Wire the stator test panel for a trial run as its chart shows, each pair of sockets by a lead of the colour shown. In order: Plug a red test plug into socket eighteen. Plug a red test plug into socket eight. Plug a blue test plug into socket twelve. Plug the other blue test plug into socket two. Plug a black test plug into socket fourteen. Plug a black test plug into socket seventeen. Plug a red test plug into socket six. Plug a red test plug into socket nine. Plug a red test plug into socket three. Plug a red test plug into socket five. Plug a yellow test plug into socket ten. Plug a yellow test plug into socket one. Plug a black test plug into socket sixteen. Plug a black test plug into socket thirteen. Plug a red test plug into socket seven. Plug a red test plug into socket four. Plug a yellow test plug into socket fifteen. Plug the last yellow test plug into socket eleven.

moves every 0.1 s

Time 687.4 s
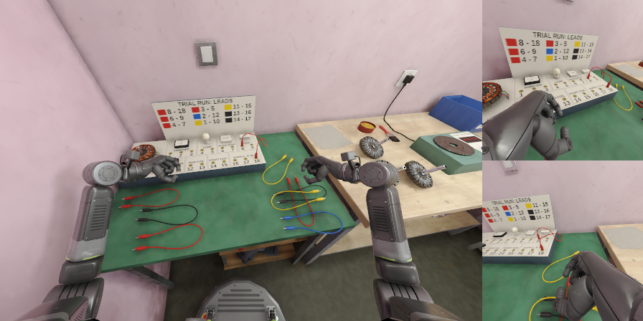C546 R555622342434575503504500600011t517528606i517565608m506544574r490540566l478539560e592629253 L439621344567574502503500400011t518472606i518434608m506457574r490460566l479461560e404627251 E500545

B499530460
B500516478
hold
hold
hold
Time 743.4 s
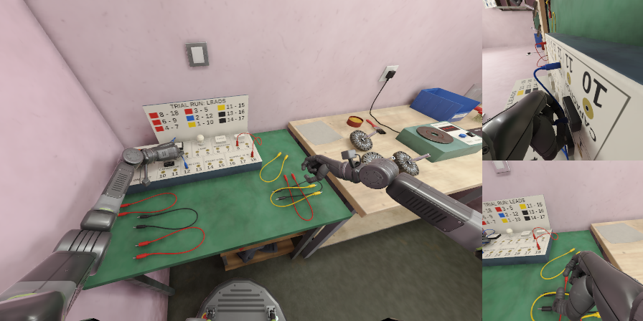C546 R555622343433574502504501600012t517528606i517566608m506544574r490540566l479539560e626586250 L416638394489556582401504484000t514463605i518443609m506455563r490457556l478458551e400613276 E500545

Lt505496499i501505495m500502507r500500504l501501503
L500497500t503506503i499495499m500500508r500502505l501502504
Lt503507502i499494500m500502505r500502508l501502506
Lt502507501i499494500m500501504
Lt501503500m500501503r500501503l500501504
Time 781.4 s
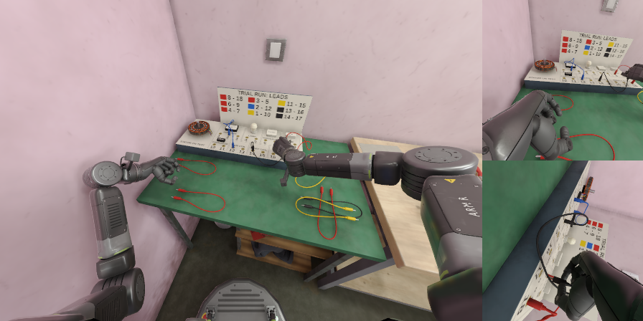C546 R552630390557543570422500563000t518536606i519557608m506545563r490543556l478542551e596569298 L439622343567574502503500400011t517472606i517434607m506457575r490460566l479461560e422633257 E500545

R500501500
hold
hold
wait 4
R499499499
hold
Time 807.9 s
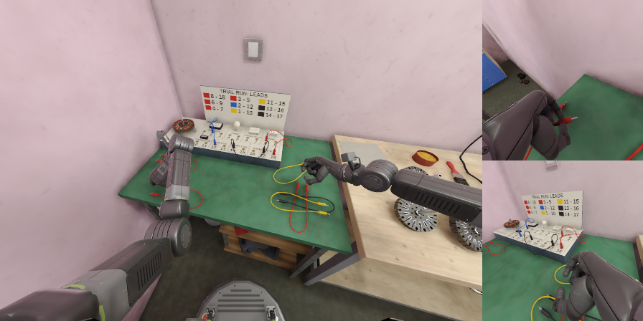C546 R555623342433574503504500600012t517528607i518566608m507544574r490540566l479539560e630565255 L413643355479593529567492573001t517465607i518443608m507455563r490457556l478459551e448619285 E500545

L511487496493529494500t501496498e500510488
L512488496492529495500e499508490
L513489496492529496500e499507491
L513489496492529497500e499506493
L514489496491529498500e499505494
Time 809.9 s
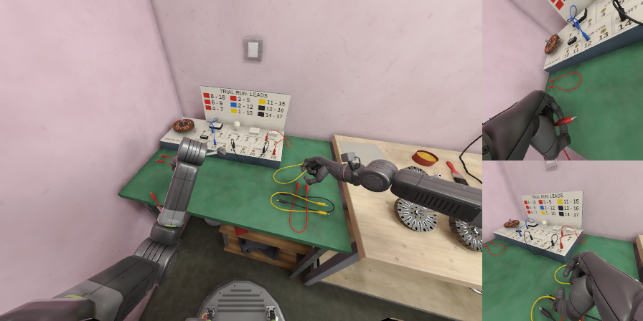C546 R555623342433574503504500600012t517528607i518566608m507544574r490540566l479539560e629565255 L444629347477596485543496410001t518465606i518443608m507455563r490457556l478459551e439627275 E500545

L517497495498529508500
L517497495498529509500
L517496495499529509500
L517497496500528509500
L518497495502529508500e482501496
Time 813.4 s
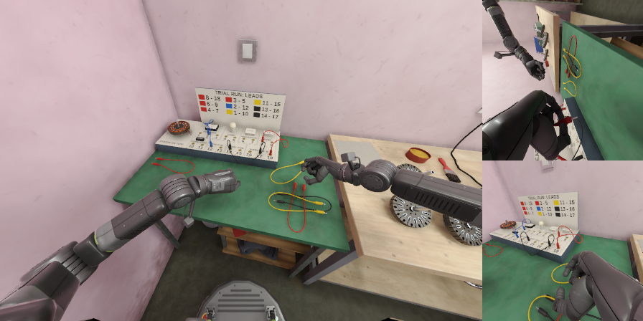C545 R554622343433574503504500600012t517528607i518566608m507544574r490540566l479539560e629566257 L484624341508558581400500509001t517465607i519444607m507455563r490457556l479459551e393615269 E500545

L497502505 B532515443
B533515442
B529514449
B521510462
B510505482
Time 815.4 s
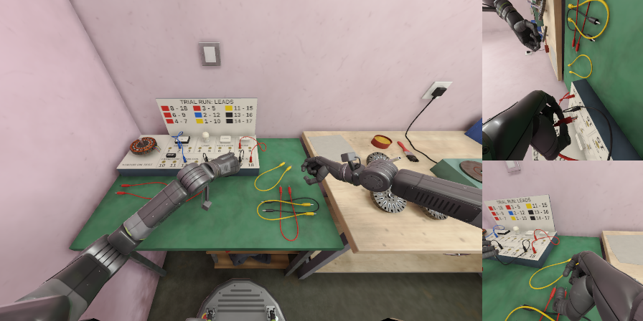C546 R555623342433574503504500600012t517528607i518566608m507544574r490540566l479539560e630565255 L483623362483553583402500480001t518465607i519444607m507455563r490457556l479459551e410621274 E500545

L493494554503484501500t501493497i501507496
L492494554503484501500t501492496i501508495
L490495554504484501500t501491496i502509495l500499499
L487497552504484502500
L484500551504484502500i502509494
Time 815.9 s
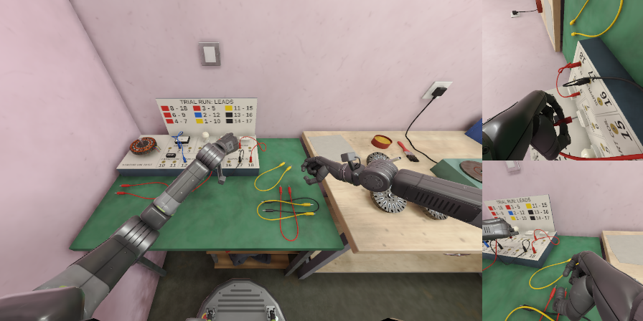C546 R555623342433574503504500600012t517528607i518566608m507544574r490540566l479539560e629565255 L478621389460549578411500454001t518465607i520443608m507455563r490457556l478458551e426617286 E500545

L481505547504484502500
L480512541504484502500
L483519529503484502500
L488522516503485502500
L494519506502491502500
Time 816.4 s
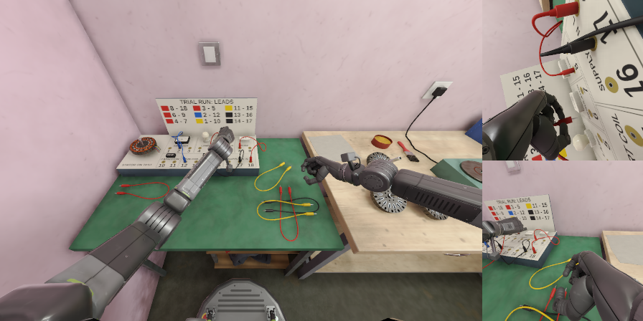C546 R555623342433574503504500600012t517528607i518566608m507544574r490540566l479539560e629565255 L469628406439544566427500432001t518465607i520444607m507455563r490457556l478458551e441612292 E500545

L497513501
L498507500t501493497i500508495
L498504499t501496498i500505496
Lt501497499i500504498
Ll500501501
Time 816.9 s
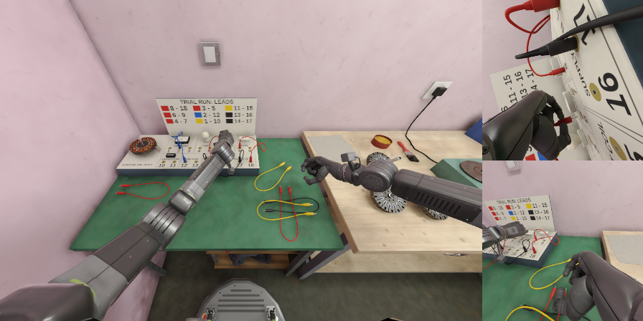C546 R555623342433574503504500600012t517528607i518566608m507544574r490540566l479539560e629565255 L469632407436542564429500430001t518465607i519443607m507455563r490457556l478458551e443613292 E500545

hold
Li500504497r500500501
hold
hold
hold
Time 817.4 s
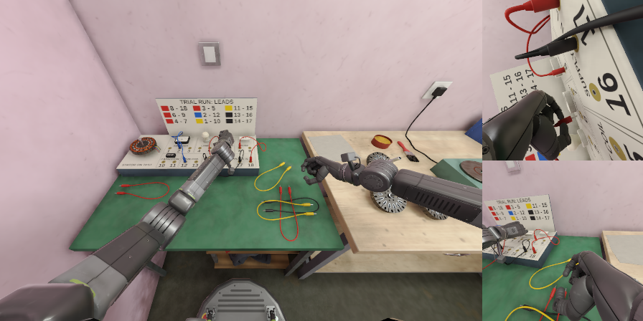C546 R555623342433574503504500600012t517528607i518566608m507544574r490540566l479539560e629565255 L469632407436542565429500430001t518465607i519443607m507455563r490457557l478459552e443613292 E500545

L499498498
hold
hold
hold
hold
hold
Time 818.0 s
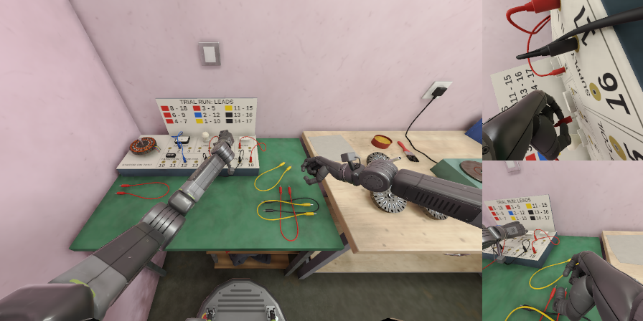C546 R555623342433574503504500600012t517528607i518566608m507544574r490540566l479539560e629565255 L469632407436542565429500430001t518465607i519443607m507455563r490457557l478459552e443613292 E500545

L498502500499499501500
L498504501498499502500
L499506500499500502500
L499507499
L499506499
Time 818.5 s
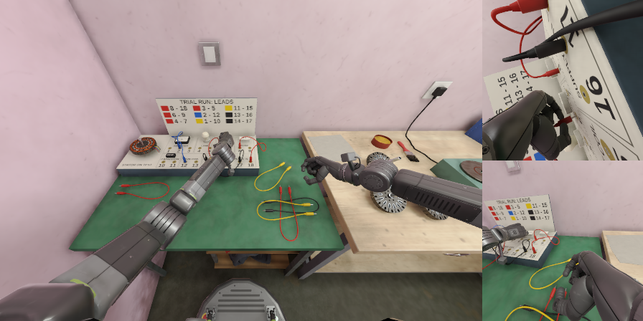C546 R555623342433574503504500600012t517528607i518566608m507544574r490540566l479539560e629565255 L468635407435542564429497430001t518465607i519443607m507455563r490457557l478459552e444612292 E500545

L499502499500500499500
L498501499497500497500t500496498i501505498
L498501499493500494500t500495497i501506497r500500499
L498500500492500492500t500494497
L498500500492500492500t501493497i502507496
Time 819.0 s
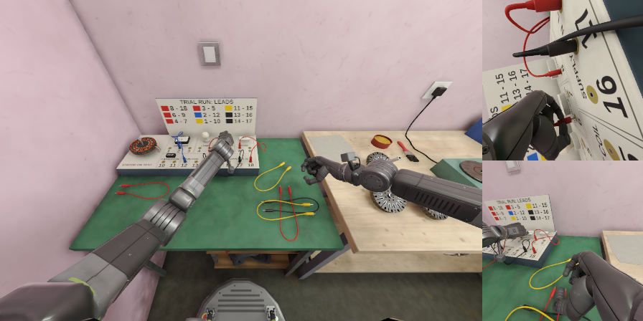C546 R554623342433574503504500600012t517528607i518566608m507544574r490540566l479539560e629565255 L468636407439552560429497430001t517465606i519443607m507455563r490457556l478459551e444611293 E500545

L498500499495500495500t501496499i501505497l501499499
Li501506497
L498500499499500499500t501494498i501507496
Lt501493497
Lt501492497i501508495
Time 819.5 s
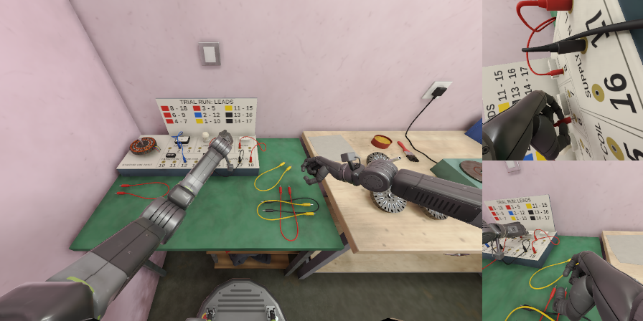C546 R554623342433574503504500600012t517528607i518566608m507544574r490540566l479539560e629565255 L468636407441556558429497430001t517465606i519443607m507455563r490457556l478458551e443610294 E500545

L499500499t501491496i501509494
hold
L499500498t502485492i503515490m500500501r500500501l500501501
L499502498t504477486i505521484
L499505498t504476484i505522482
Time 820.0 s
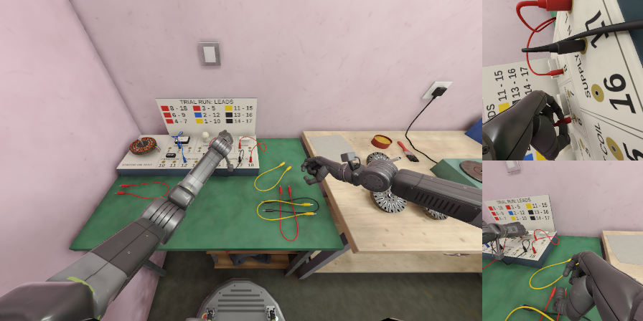C546 R555623342433574503504500600012t517528607i518566608m507544574r490540566l479539560e629565255 L468636407441556558429497430000t517464606i519443608m507455564r490457557l478459551e443610294 E500545

L498509498i505523482m500500499r500500499
L498513497
L497515497l500499499
L496519496
L495521496
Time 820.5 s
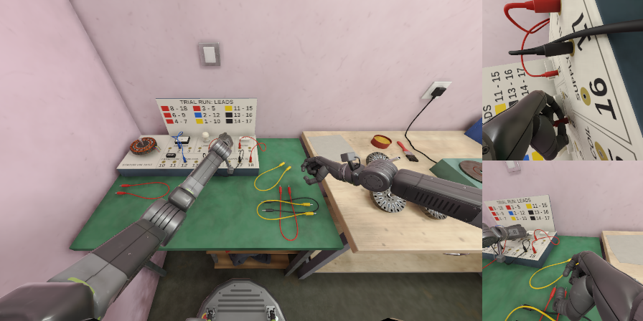C546 R554623342433574503504500600012t517528607i518566608m507544574r490540566l479539560e629565255 L468640407441556559428498430000t515463606i518442608m507455563r490457556l478458551e443611294 E500545

L494521496
L494518495
L494520495
hold
hold
hold
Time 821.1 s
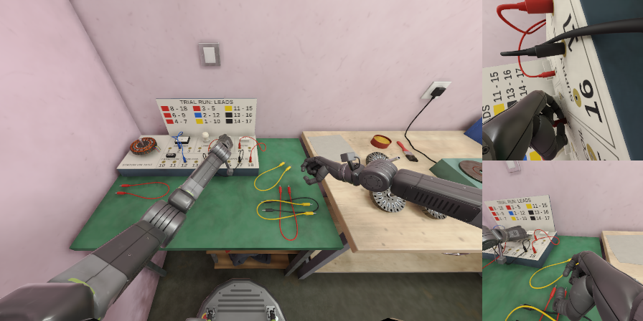C546 R554623342433574503504500600012t517528607i518566608m507544574r490540566l479539560e629566256 L468641408442555560428499430000t513463605i518442609m507455563r490457556l478458551e443612294 E500545

L497506499
L499496501t506482489i504519487
L499494501t502494497i501507497
L499494501t499500500i499500500
Lt499501500i500498500
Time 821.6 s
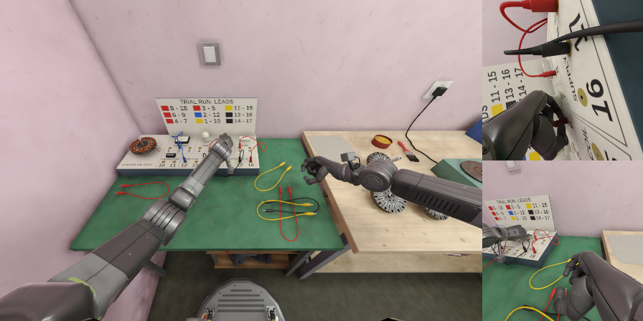C546 R554623342433574503504500600012t517528607i518566608m507544574r490540566l479539560e629565255 L468640407441557558429497430001t514464605i518442609m507455563r490457556l478458551e444611293 E500545

Lt499502500i500497500
Lt499502500i500497500
Lt499504501i499496500
Lt499504501
Lt500502500m500500501r500500501l500500501
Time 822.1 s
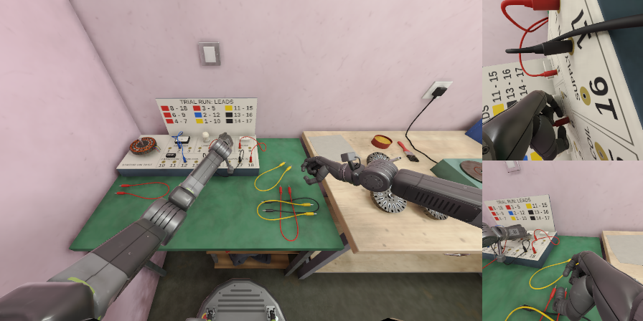C546 R555623342433574503504500600012t517528607i518566608m507544574r490540566l479539560e629565255 L468639407441556558429497430008t513469606i517436609m507455563r490457556l478458551e444610294 E500545

Lt503500499i500500499m500501505r500502504l501502503
L500498498t504502500i500498499m500501506r500501503l501502505
L503496495t503503500m500500506r500502506l501502506
L506492491500499499500t502503501i500498500m500500506r500501504
L510485485496497496500t501504500i500496500m500500505r500500504l500501504
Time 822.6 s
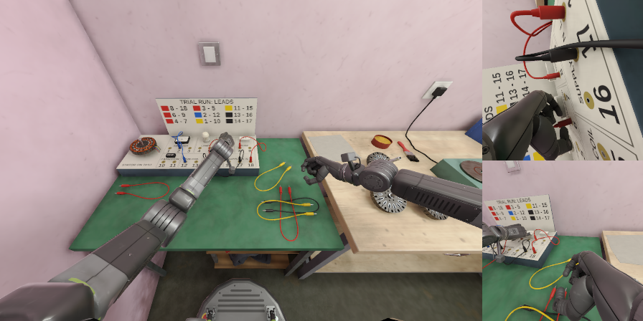C546 R555623342433574503504500600012t517528607i518566608m507544574r490540566l479539560e629565255 L470638405441557557429497429012t517472606i518434608m507456572r490459563l479461558e444611293 E500545

L512478479492494491500i500497500r500500502l500500502e503499500
L508473473488491485500t500506500i499495499r500500502e499497503
L501471469485488481500t500503501i499498500r500500502e491494506
L491474466483486479500t499506500i499494500r500500502e482494506
L484477464484486478500t500502500i500497500m500500501r500501501e474494505
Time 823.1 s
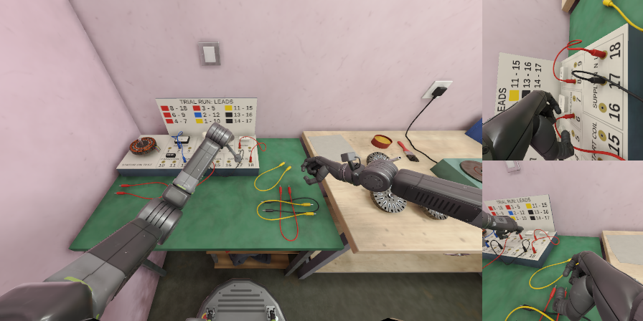C546 R554623342433574503504500600012t517528607i518566608m507544574r490540566l479539560e629565255 L472626390453582532442498418022t516479606i517427608m507456574r490459566l478461559e441610294 E500545

L478482464485486477500t499506500i499494500e467497500
L475484464486486476500t500502500i500498500e463498497
L473488464487486475500t499506502i499494502e464503492
L472490464488486475500t500501500i500499500e470509485
L470492463489486474500
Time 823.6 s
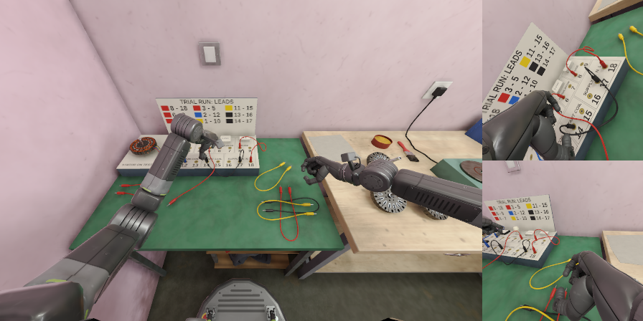C546 R555623342433574503504500600012t517528607i518566608m507544574r490540566l479539560e630566255 L461621371487599505462499408030t516484607i516422608m507456575r490460566l478461559e425612291 E500545

L469493464490486474500
L469495465491487474500t500497499i500503499
L469497465493487473500t500491498i501509497m500500497r500499498l501500498
L468498465494486473500t500496500i500504500m499500500r499500500l501500500
L468500465495486473500t500496500i500504500m500500499r500500499
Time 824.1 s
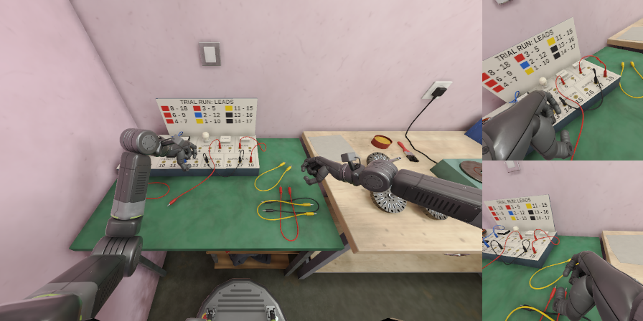C546 R555623342433574503504500600012t517528607i518566608m507544574r490540566l479539560e630565255 L448619354532594495484500401020t516478606i517429607m506456573r490460565l479461559e417622276 E500545

L470503467496487473500t501489497i501509497m500500498r500500498l500500499
L473506469498487474500t501499500i501504501m500500501r500500501l500500501
L479507477499489478500t501499501i500502502
L486508485500491483500t501501502e512515474
L493507493500495490500t500499500i500502499e511509486
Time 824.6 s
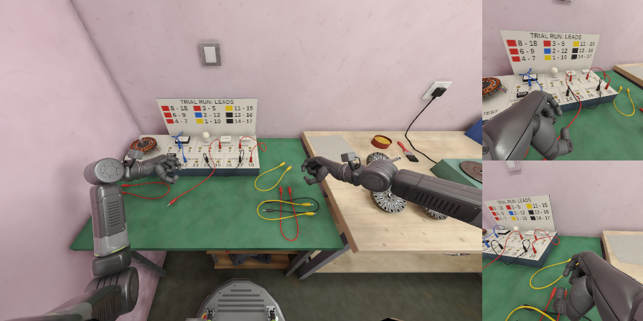C546 R555623342433574503504500600012t517528607i518566608m507544574r490540566l479539560e630565255 L439621343565576502503500400013t517473606i517434608m506456574r490460566l479461560e418632258 E500545

L497505497t500493498i501509497m500500497r500500498l500500498
Lt500499500i500501500m500501500r500499500l500501500
Lm500500501r500500501
Lr500500501l500500501
hold
Li500499500
hold
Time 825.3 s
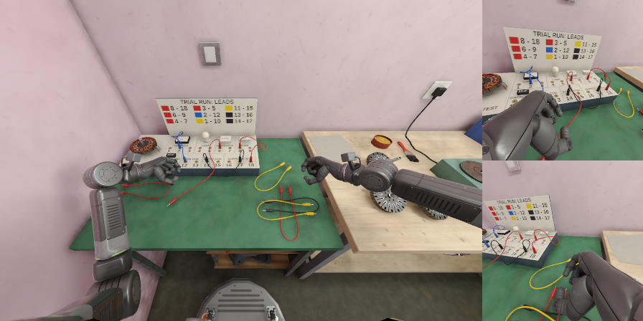C546 R555623342433574503504500600012t517528607i518566608m507544574r490540566l479539560e630565255 L439622343566575502503500400011t517472606i518434608m506456574r490460566l478461560e420633256 E500545

hold
L500500501
hold
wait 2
B500500501
B500500510
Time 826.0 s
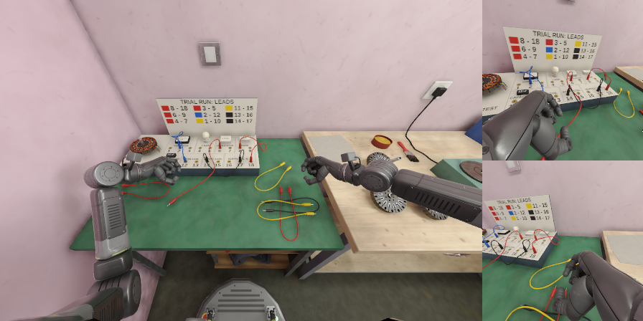C546 R555623342433574503504500600012t517528607i518566608m507544574r490540566l479539560e630565255 L439622343566575502503500400011t517472606i518434608m506456574r490460566l478461560e420633257 E500545

B500501527
B499501545
B499501555
B499501558
B500501554
